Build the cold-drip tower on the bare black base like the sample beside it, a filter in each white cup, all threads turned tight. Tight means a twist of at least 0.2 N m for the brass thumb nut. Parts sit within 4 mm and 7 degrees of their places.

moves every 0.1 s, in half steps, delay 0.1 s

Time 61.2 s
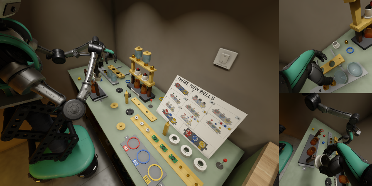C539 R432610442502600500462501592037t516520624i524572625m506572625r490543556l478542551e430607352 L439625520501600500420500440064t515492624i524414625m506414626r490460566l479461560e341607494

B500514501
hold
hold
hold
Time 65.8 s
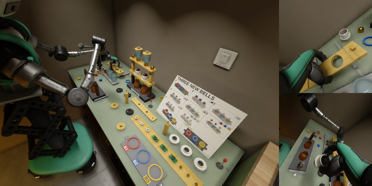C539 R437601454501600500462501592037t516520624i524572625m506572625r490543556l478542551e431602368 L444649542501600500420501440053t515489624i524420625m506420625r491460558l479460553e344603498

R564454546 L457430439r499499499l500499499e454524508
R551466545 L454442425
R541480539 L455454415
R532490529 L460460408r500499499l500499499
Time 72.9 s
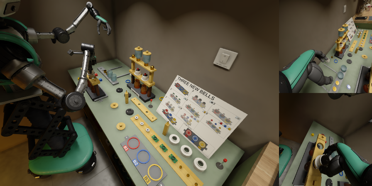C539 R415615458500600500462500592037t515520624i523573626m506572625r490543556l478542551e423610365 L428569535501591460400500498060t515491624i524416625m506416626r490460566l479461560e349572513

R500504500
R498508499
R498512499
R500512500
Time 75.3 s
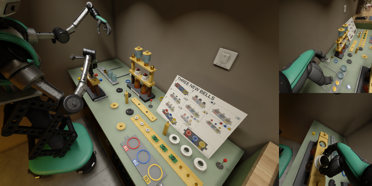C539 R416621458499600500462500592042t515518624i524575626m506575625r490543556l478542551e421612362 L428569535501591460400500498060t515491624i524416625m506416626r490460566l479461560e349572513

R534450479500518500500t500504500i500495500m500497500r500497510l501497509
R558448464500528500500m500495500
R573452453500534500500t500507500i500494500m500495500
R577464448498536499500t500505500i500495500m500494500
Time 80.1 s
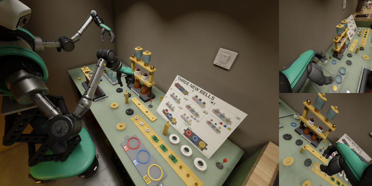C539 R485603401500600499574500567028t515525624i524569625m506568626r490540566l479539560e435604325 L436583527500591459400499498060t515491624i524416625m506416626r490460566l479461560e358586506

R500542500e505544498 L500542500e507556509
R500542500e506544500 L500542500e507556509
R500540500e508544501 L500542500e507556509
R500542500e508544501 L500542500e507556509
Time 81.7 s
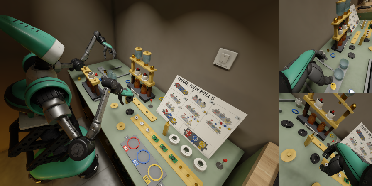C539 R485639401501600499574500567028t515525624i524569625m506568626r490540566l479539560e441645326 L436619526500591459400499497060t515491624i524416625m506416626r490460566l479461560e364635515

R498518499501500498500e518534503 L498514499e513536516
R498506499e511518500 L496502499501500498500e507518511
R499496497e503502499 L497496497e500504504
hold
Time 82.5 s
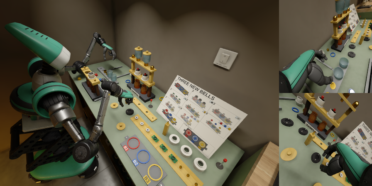C539 R485642401501600499574500567028t515525624i524569625m506568626r490540566l479539560e444651326 L435621526501591459400500497060t515491624i524416625m506416626r490460566l479461560e366642518

Le464486527
Le448478536
L499502502500500500500e445472537
Le445466533
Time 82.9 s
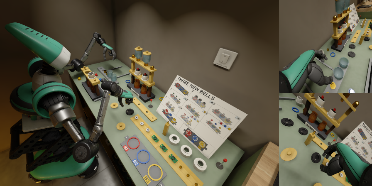C539 R485642401501600499574500567028t515525624i524569625m506568626r490540566l479539560e444651326 L435621526501591460400500498060t515491624i524416625m506416626r490460566l479461560e360640522

Le448464530
Le450460524
L499500502e454458521
Le457454518
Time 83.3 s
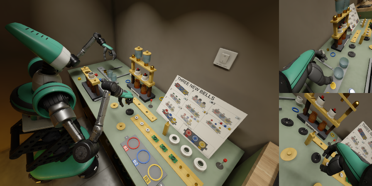C539 R485642401501600499574500567028t515525624i524569625m506568626r490540566l479539560e444651326 L436621526501592460400500498060t515491624i524416625m506416626r490460566l479461560e349632529

Le463456514
Le464456510
hold
hold
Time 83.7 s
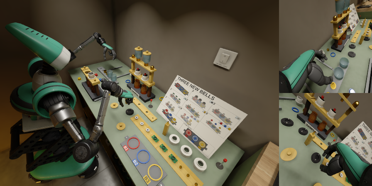C539 R485642401501600499574500567028t515525624i524569625m506568626r490540566l479539560e444651326 L435621526501591460400500498060t515491624i524416625m506416626r490460566l479461560e341622532

L500500500
hold
hold
L520508503501494498500
L542516507501486498500
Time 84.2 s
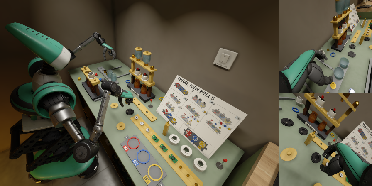C539 R485642401501600499574500567028t515525624i524569625m506568626r490540566l479539560e444651326 L436621526501591459400500497060t515491624i524416625m506416626r490460566l479461560e340621532

L570520514500478500500e539492493
L587518520500470500500
L587514518500464500500
L580512513500462500500
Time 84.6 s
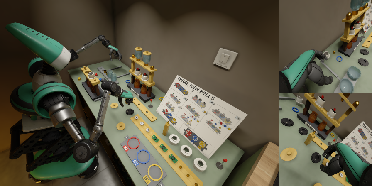C539 R485642401501600499574500567028t515525624i524569625m506568626r490540566l479539560e444651326 L451626530508591460402500480060t515491624i524416625m506416626r490460566l479461560e348620530

L573514504503462499500
L568520496503462499500
L566524489501462498500
L565528486501462498500
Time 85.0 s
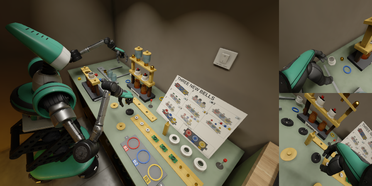C539 R485642401501600499574500567028t515525624i524569625m506568626r490540566l479539560e444651326 L467629530518591464411500454060t515491624i524416625m506416626r490460566l479461560e358619527

L566538489501462498500
L566546495500464500500
L562558504500466500500e547504471
L556562511500468500500
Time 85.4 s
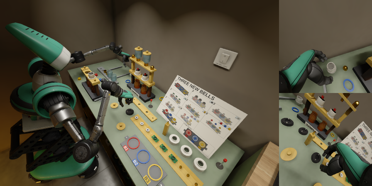C539 R485642401501600499574500567028t515525624i524569625m506568626r490540566l479539560e444651326 L482638529527591470427500432060t515491624i524416625m506416626r490460566l479461560e367619522

L539554510501476498500
L521544506501484498500
L509524504
hold
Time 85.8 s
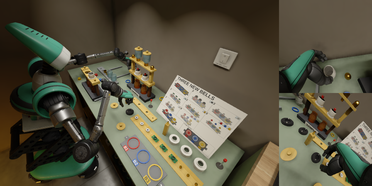C539 R485642401501600499574500567028t515525624i524569625m506568626r490540566l479539560e444651326 L489648531532591475438500421060t515491624i524416625m506416626r490460566l479461560e374622518

hold
hold
L498514499t500495500i500505500m500505500
L497530497501500503500
L497536497i500505500m500505500
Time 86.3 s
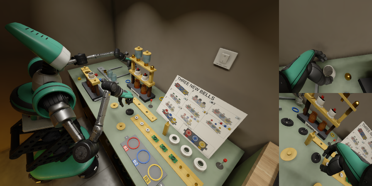C539 R485642401501600499574500567028t515525624i524569625m506568626r490540566l479539560e444651326 L489650531532591475438500421058t515490625i524417625m506417626r490460566l479461560e374623517

L499528497t500496500i500505500m500506500
L499518497t500496500i500505500m500506500
Lt500496500i500505500m500506500
Lt500496500i500505500m500506500
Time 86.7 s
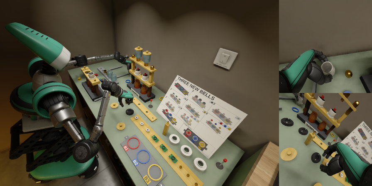C539 R485642401501600499574500567028t515525624i524569625m506568626r490540566l479539560e444651326 L489656530531592475438500421045t515485625i524424625m506424626r490460566l479461560e374625518

Lt500496500i500505500m500506500
Lt499500500i500505500m500501499
Li500505500m500500499
Lt500495499i499501500m500503499
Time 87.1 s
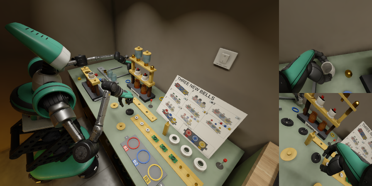C539 R485642401501600499574500567028t515525624i524569625m506568626r490540566l479539560e444651326 L489656530532592475438500421039t515483625i524429625m506429626r490460566l479461560e374625518

Lt501489499i499502500m500506499r500500498l500499498
Lt501491499i499501499m500505499r500500497l501500497
Lt501491499i500503499
L499496502t501491499m500505499r500500497l501499497
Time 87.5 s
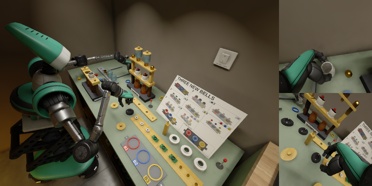C539 R485642401501600499574500567028t515525624i524569625m506568626r490540566l479539560e444651326 L489656530531592475438500421038t515482625i524429626m506429626r490460565l479461558e374625518

L499480502r500500497l501500498
L497456501i499504499l500500498
L489428502t500490498m500506498r500500497l500500498e495464507
L475412503l500500498
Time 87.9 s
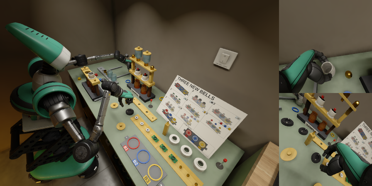C539 R485642401501600499574500567028t515525624i524569625m506568626r490540566l479539560e444651326 L489652531531592475438500421038t516482625i524429625m506429626r490460561l479461555e374624518

L458418510500502500500t500489498r500500497l500499498
L444436513500504500500t500488498i500505499m500507498r500499497l500499498
L426446515500506500500
L414444512500506500500l500499499
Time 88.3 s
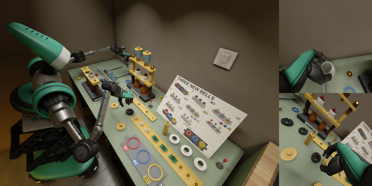C539 R485642401501600499574500567028t515525624i524569625m506568626r490540566l479539560e444651326 L481636532531592475437500422037t515482624i524429625m506429625r490460558l479460552e368618522

R498498499 L408438506500508500500r499499499l500499499
L409434502499508502500e428480526
L414430501499510502500
L416428507499510502500r500498499
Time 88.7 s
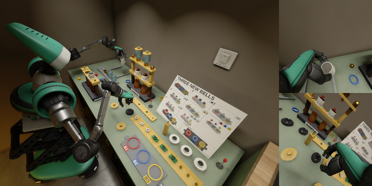C539 R485642401501600499574500567028t515525624i524569625m506568626r490540566l479539560e444651326 L462624534530592474434501425037t515482624i524430625m506429625r490458557l478458551e353615529

L418426514498510499500
L420424519498508499500
L422424524499508502500
L424424527499508502500
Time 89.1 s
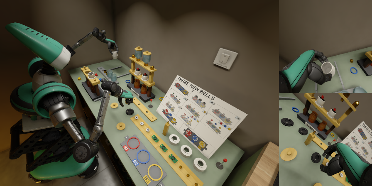C539 R485642401501600499574500567028t515525624i524569625m506568626r490540566l479539560e444651326 L445608536529592472429501430037t515482624i524430625m506429625r490457556l478458551e341611531

L424430525500508500500
L428438520500506500500e464478499
L442454517
L460470510500502500500
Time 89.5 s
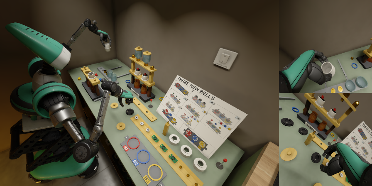C539 R485642401501600499574500567028t515525624i524569625m506568626r490540566l479539560e444651326 L429594542527592471425501433037t515482624i524430625m506429625r490457556l478458551e334607532

L479486505
L493494502
hold
hold
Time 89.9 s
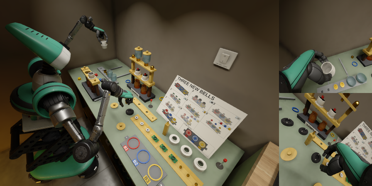C539 R485642401501600499574500567028t515525624i524569625m506568626r490540566l479539560e444651326 L423590543527592470425501434037t515482624i524430625m506429625r490457556l478458551e331605531

hold
hold
R498492499 L498492499
R499476497503500499500e494476493 L495474496e517496496
R497458497e489452489 L493454495503500499500e527486491
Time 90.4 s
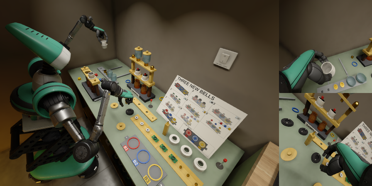C539 R485641401501600499574500567028t515525624i524569625m506568626r490540566l479539560e444651326 L423589543527592470425501434037t515482624i524430625m506429625r490457556l478458551e332605531

R497444497e490436488 L494442493t502488498e528472487
R496448499e491438490 L497450497e525468486
R500454500e490442492 L502458501e519466484
R501460503e489444489 L505464504499500502500e516466485
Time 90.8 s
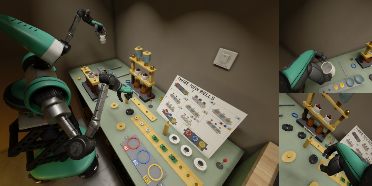C539 R484630400502600500574498567028t515525624i524569625m506568626r490540566l479539560e443639324 L422577542528592471425502434037t516482624i524430625m506429625r490457556l478458551e337600529

R501468503e489446489 L505468504e519472484
R502480501e485456490 L503482503499500502500e515482484
R502494501500500500500e488474493 L504498501e511496487
R502504501499500502500e494492498 L504506501t499488498e508504495
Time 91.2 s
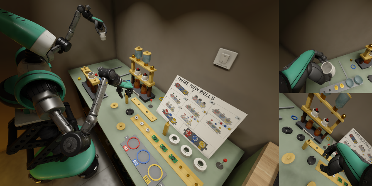C539 R485624401502600500574499567028t515525624i524569625m506568626r490540566l479539560e440628322 L423571543527592471425501434037t517482624i524430625m506430625r490457556l478458551e341594526

hold
hold
L498494499500500500500
R496494499 B500499500
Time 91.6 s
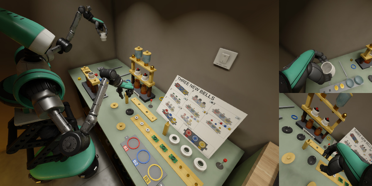C539 R485625401501600499574500567028t515525624i524569625m506568626r490540566l479539560e439627321 L424572543527592471425501434037t516482624i524430625m506429625r490457556l478458551e342595525

B499496500
B499490500
B499482500
B498475500
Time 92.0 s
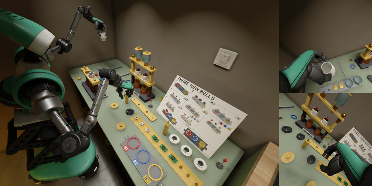C539 R486624399501600499574500567028t515525624i524569625m506568626r490540566l479539560e440627320 L424572541527592470425501434037t515482624i524430625m506429625r490457556l478458551e343595524

B497469500
R501500496 B497463500
B497457500
B496452500
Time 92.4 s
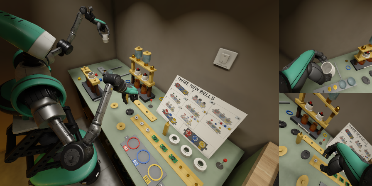C539 R494624387501600499574499567028t515525624i524569625m506568626r490540566l479539560e447626309 L432572529527592470425501434037t515482624i524430625m506429625r490457556l478458551e350595513

B496447500
Lt501488498i499504499m500508497 B495443500
B495440500
B495438500
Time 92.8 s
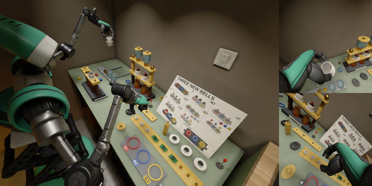C539 R506625367501600499574500567028t515525624i524569625m506568626r490540566l479539560e459627290 L445572509527592470425501434037t516482624i524430625m506430625r490457556l478458551e362595494

B495437500
B494436499
B494435499
B495436500
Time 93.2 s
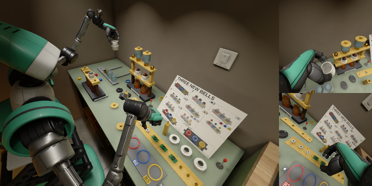C539 R521625344501600500574500567028t515525624i524569625m506568626r490540566l479539560e474627268 L460572486526592470425501434037t516482624i524430625m506430625r490457556l478458551e376595471

B495438500
B495440500
B495443500
B496447500
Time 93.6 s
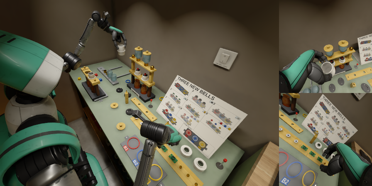C539 R535625322501600500574500567028t515525624i524569625m506568626r490540566l479539560e488627245 L474572464526592471425501434037t516482624i524430625m506430625r490457556l478458551e391595449

B496451500
B497456500
B497462500
B497468500
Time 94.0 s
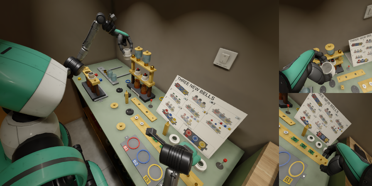C539 R546625304501600500574499567028t515525624i524569625m506568626r490540566l479539560e500627227 L485572446526592471425501434037t516482624i524430625m506430625r490457556l478458551e402595431

B498475500
Lt499488498 B499482500
B499488500
hold
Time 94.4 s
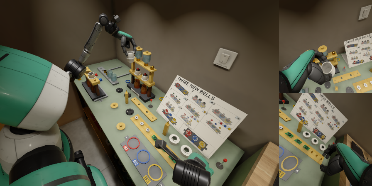C539 R552625296501600500574499567028t515525624i524569625m506568626r490540566l479539560e506627217 L491572438526592471425501434037t516482624i524430625m506430625r490457556l478458551e408595421

hold
hold
hold
hold
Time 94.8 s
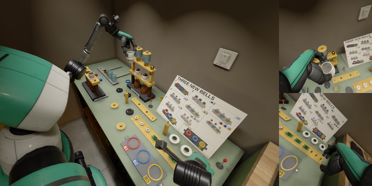C539 R552624296501600500574500567028t515525624i524569625m506568626r490540566l479539560e506627216 L490572438527592471425501434037t515482624i524430625m506430625r490457556l478458551e409595420

hold
R506476502 L479502505
R513450505 L453508512
R523422502500504500500 L426518508
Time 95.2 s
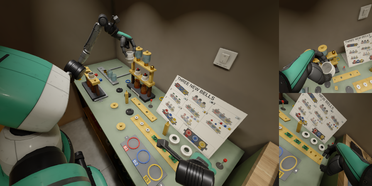C539 R553621296501600500574500567028t515525624i524569625m506568626r490540566l479539560e507625216 L488573438526592471425501434037t515482624i524430625m506430625r490457556l478458551e408595420

R529406496500510500500e538430512 L411532498
R537400482501514498500e536440522 L408542482
R543402471501516498500e529446520 L410548472
R550416453502518501500e516448508 L409546476
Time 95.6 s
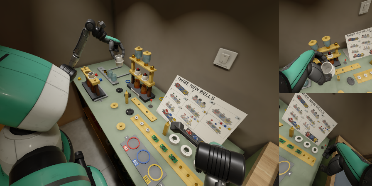C539 R560602293501600499579500561028t515525624i524569625m506568626r490540566l479539560e515611219 L470580437527592471425501434037t515482624i524430625m506430625r490457556l478458551e392603422

R555428435501518498500e504452495 L405538492
R557446423501520498500e496460488 L401528514500500500500
R562460421501522498500e500474496 L401518531500498500500
R576466435501524498500e513486518 L404508545499492502500
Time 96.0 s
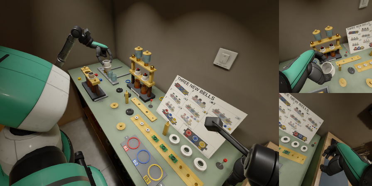C539 R572589279500600500587500548028t515525624i524569625m506568626r490540566l479539560e517601219 L450588437528592471425502434037t515482624i524430625m507430625r490457556l478458551e368609418

R589472457500526500500 L407508553499488504500
R601480487500526500500 L409508560499484504500e478520485
R604484514499528497500 L411510565499482502500e476516484
R601490538499530497500 L412510567501478503500e473506486
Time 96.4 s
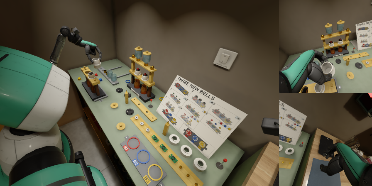C539 R591583271500600501595500531028t515525624i524569625m506568626r490540566l479539560e522598227 L430590448530592473432501427037t515482624i524430625m506430625r490457556l478458551e360613414

R593498559499530497500 L414512568500476504500e481506488
R578512577499530497500 L417518571500476504500e490508492
R562524590497530497500 L423526573501476503500e494512493
R541534599497530497500 L431540570500478504500
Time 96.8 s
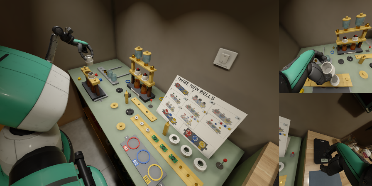C539 R609584283500600500600500510028t515525624i524569625m506568626r490540566l479539560e529591247 L413593463532592479445500416037t515482624i524430625m507430625r490457556l478458551e356615411

R525542604500530496500 L440556563499480504500
R511554600501528496500 L454570547499484502500
R505568589501526498500 L469578531501486503500
R503582572498524499500 L484566515501490503500
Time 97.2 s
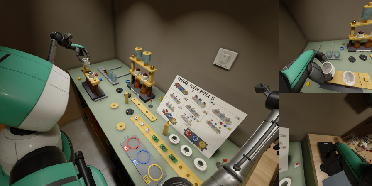C539 R614593304501600500599499488028t515525624i524569625m506568626r490540566l479539560e530591264 L402605475534593483457499410037t515482624i524430625m507430625r490457556l478458551e356621409

R502592556498522499500 L493548506499494502500
R501602541501520498500 L500524500500496500500
R499606530501520498500 L501508498
R499606521500518500500
